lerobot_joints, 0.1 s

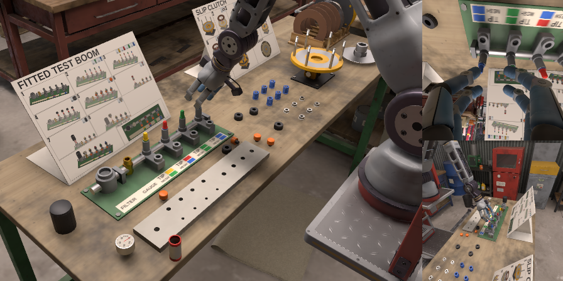R joints 6 37 120 -10 -7 -91, 821 -59 949, 50 -3 -87, -7 99 -8, 37, tips 18 -27 146, 18 26 147, -18 26 146, -18 -26 146. Torso joints 504. Base. Camera 162 734 1576, 48 -63 -61, -78 -63 3
{"j1.pos": 6.2, "j2.pos": 37.0, "j3.pos": 120.3, "j4.pos": -10.2, "j5.pos": -7.1, "j6.pos": -90.8, "grip.pos": 29, "thumb_x.pos": 18.4, "thumb_y.pos": -26.7, "thumb_z.pos": 146.4, "index_x.pos": 18.4, "index_y.pos": 26.1, "index_z.pos": 146.7, "middle_x.pos": -18.4, "middle_y.pos": 26.2, "middle_z.pos": 146.4, "ring_x.pos": -18.4, "ring_y.pos": -26.0, "ring_z.pos": 146.4, "t1.pos": 503.8, "forward.pos": 0.0, "left.pos": 0.0, "turn_left.pos": 0.0}

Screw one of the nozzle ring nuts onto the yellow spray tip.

{"j1.pos": 10.2, "j2.pos": 38.3, "j3.pos": 113.7, "j4.pos": 0.0, "j5.pos": 6.6, "j6.pos": -104.2, "grip.pos": 29, "thumb_x.pos": 18.4, "thumb_y.pos": -27.0, "thumb_z.pos": 146.4, "index_x.pos": 18.4, "index_y.pos": 26.0, "index_z.pos": 146.7, "middle_x.pos": -18.4, "middle_y.pos": 26.4, "middle_z.pos": 146.3, "ring_x.pos": -18.4, "ring_y.pos": -26.0, "ring_z.pos": 146.3, "t1.pos": 503.8, "forward.pos": 0.0, "left.pos": -0.1, "turn_left.pos": 0.0}
